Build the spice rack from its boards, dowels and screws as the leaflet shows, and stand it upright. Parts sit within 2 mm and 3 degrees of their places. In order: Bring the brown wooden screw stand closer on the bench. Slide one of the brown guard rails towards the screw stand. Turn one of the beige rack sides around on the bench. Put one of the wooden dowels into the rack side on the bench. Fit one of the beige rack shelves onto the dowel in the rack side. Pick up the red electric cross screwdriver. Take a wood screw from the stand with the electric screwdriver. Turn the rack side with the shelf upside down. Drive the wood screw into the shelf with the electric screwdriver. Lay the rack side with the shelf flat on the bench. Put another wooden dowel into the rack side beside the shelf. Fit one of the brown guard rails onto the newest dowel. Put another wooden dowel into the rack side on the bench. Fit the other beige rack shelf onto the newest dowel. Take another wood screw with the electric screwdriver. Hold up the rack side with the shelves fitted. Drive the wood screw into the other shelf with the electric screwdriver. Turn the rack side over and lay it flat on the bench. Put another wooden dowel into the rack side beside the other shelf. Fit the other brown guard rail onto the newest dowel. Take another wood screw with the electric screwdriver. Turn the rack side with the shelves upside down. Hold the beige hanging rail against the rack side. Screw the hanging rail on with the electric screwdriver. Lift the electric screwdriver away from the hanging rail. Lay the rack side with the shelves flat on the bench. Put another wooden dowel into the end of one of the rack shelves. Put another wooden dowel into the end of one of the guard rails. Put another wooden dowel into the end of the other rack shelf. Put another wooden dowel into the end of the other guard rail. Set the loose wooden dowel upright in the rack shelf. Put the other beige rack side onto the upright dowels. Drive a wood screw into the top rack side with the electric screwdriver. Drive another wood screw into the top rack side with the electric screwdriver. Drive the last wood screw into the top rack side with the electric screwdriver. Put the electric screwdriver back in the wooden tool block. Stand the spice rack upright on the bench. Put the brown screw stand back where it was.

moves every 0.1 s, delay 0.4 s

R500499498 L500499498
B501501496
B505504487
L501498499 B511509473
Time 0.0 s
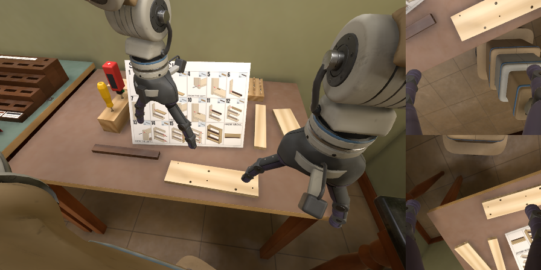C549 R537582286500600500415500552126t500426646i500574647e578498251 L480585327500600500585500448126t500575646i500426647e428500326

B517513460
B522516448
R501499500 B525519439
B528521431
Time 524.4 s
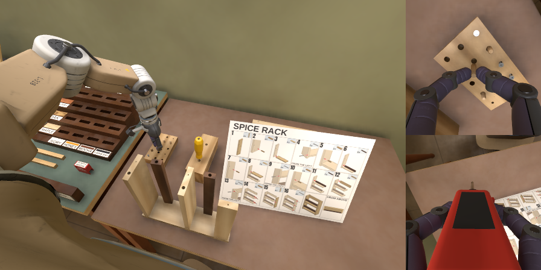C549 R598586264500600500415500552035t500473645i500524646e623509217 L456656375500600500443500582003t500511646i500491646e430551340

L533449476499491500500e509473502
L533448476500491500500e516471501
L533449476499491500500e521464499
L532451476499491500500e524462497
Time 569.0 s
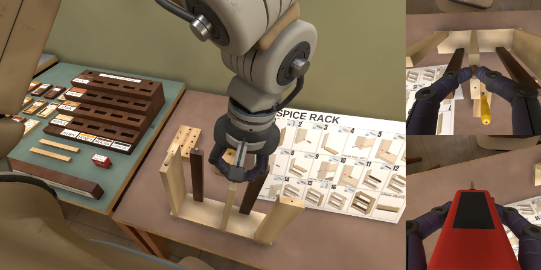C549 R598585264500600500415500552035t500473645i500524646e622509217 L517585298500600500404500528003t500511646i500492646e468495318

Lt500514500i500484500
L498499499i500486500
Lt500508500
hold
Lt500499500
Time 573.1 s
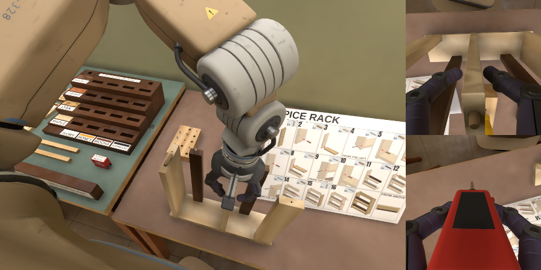C549 R598585263500600500415500552035t500473645i500524646e622509217 L517600298500600500404500528023t500519646i500480646e474503321

L493487517500509501500t500495498i500507498
L488495529500516501500t500501501i500498501
L483499541500522500500i500498501
L480500548500526500500t500504502
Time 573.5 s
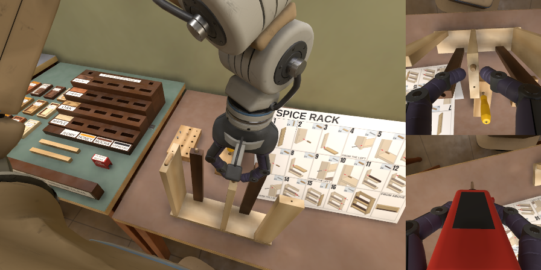C549 R598585264500600500415500552035t500473645i500524646e622509217 L517583300500600500405500530017t500517646i500483646e467494318

L478499553500529500500i500499501e478501507
L478499554501529500500
L479499553501529500500
L479500553501529500500
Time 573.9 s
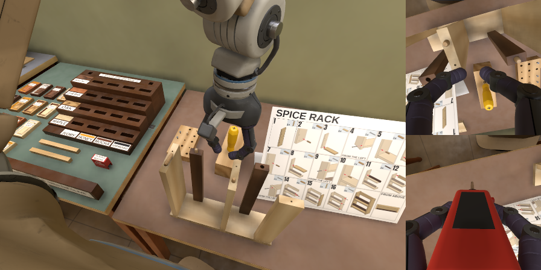C549 R598585263500600500415500552035t500473645i500524646e622509217 L511582316500600499418500557017t500517646i500483646e458495322

L480509552501529500500e494518516
L480521550502528500500e497526521
L482536544502524500500e500533523
L485545538501521500500e502539523
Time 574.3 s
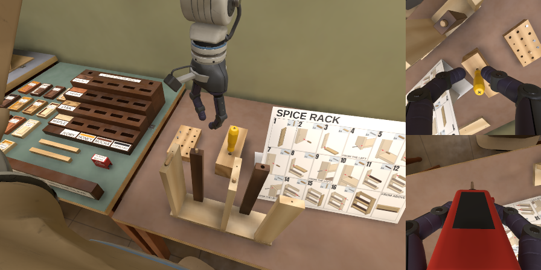C549 R598585263500600500415500552035t500473645i500524646e622509217 L503582339500600499448501586018t500518646i500483647e450496324

L487550534501519500500e504544522
L487552533502518500500e505546519
L488552531502518500500e508546515
L487553532501518500500e512546511
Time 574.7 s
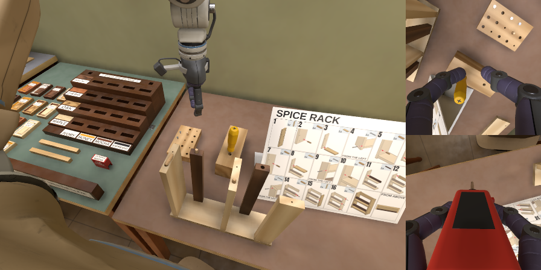C549 R598585263500600500415500552035t500473645i500524646e622509217 L496596358500600499482501598018t500518646i500483647e449509333

L488550531501518500500e515546508
L490545528502516500500e519545504
L492536522502513500500e520539499
L495524514501508499500e517529497
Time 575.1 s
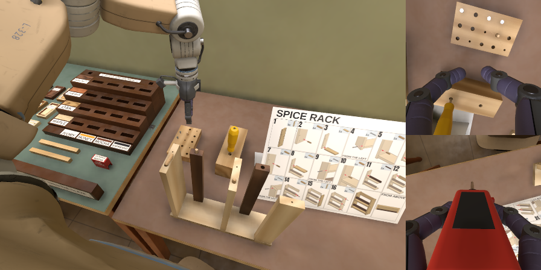C549 R598585263500600500415500552035t500473645i500524646e622509217 L490619372500600499509501600018t500518646i500483647e452528339

L498512506501504499500
hold
L499499498
hold
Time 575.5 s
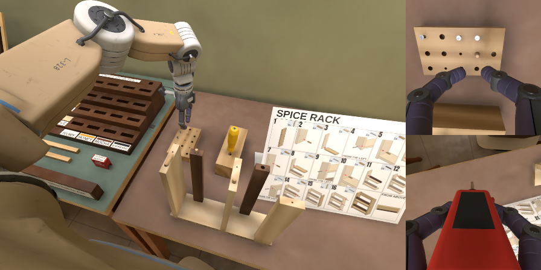C549 R598585263500600500415500552035t500473645i500524646e622509216 L487634382500600499527501596018t500518646i500483647e458543340

hold
hold
hold
L500498497
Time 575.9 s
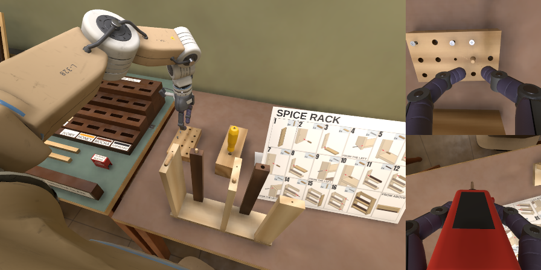C549 R598585263500600500415500552035t500473645i500524646e622509217 L487635383500600500528500596018t500518646i500483647e458544340

L500498496
hold
L499499497
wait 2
L499507498
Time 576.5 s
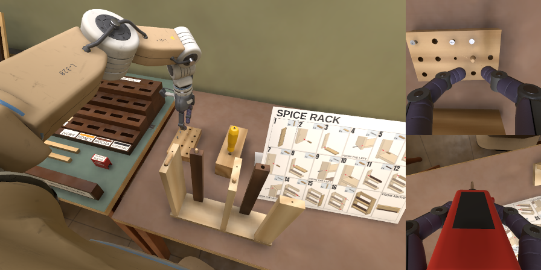C549 R598585263500600500415500552035t500473645i500524646e622509217 L487635383500600500528500596018t500518646i500483647e458544340

L499516498
L499519498500500501500
L499517498
L499515497
L499511497
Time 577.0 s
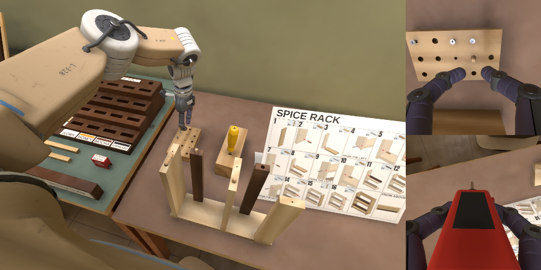C549 R598585263500600500415500552035t500473645i500524646e622509217 L487638383500600500528500596018t500518646i500483647e459546340

L499505498
hold
hold
hold
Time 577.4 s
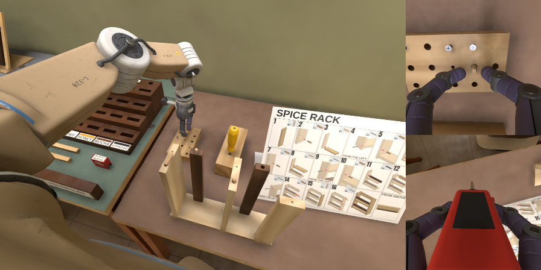C549 R598585263500600500415500552035t500473645i500524646e622509217 L487646383499600500528501596018t500518646i500483647e462552338

Lt500494500i500505500
hold
Lt500494500i500505500
Lt500494500i500505500
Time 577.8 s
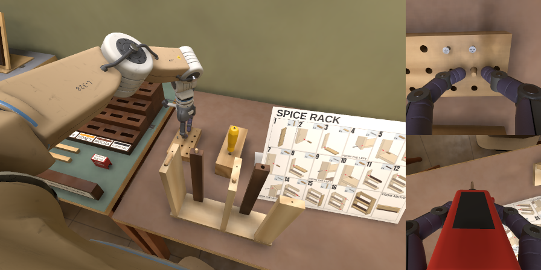C549 R598585263500600500415500552035t500473645i500524646e622509217 L487647383499600500528500596018t500518646i500483647e463552338

Lt500494500i500505500
Lt500499500i500506500
Lt500497498i500505498
Lt500494496i500510495
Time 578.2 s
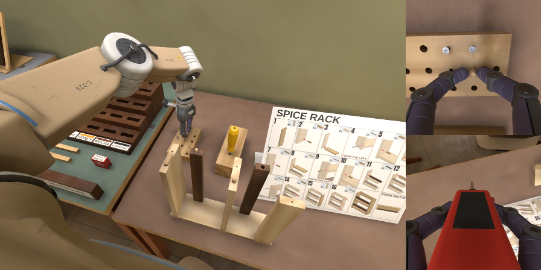C549 R598585263500600500415500552035t500473645i500524646e622509217 L487647383499600500528500596007t500512646i500488647e463552338

Lt500492496
Lt500491496i500510495
Lt500492497i500510496
hold
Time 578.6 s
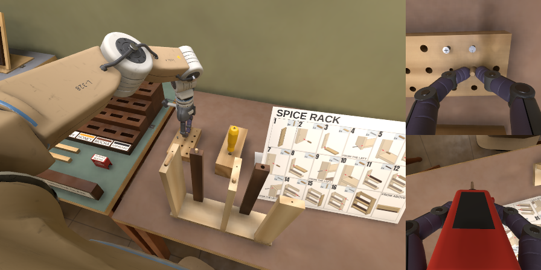C549 R598585263500600500415500552035t500473645i500524646e622509217 L487647383499600500528500596004t500510647i500490647e463552338

hold
Lt500493498i500509497
L499496497t500496499i500506498
L499493497
